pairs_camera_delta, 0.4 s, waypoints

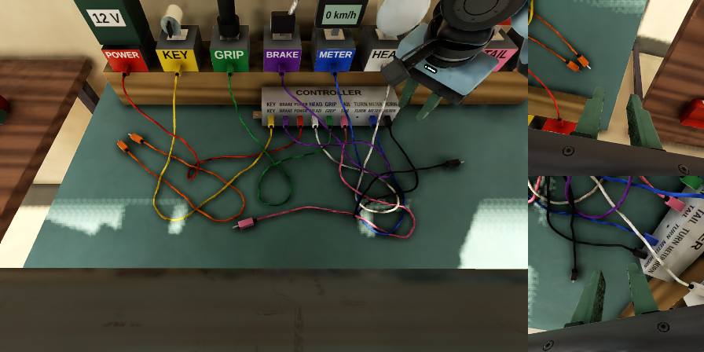R 265 -123 435, 19 36 91, -62 -67 40, 27. L -401 -87 350, 1 20 98, -100 -1 2, 27. Base. Head 0 60. Camera 461, 0 -50 -87

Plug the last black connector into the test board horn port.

R: position x=+132 y=+63 z=+49 rotation rx=+1.6 ry=+16.1 rz=+21.7 | L: position x=+0 y=+0 z=+0 | base forward=+0 left=+0 turn_left=+0.0
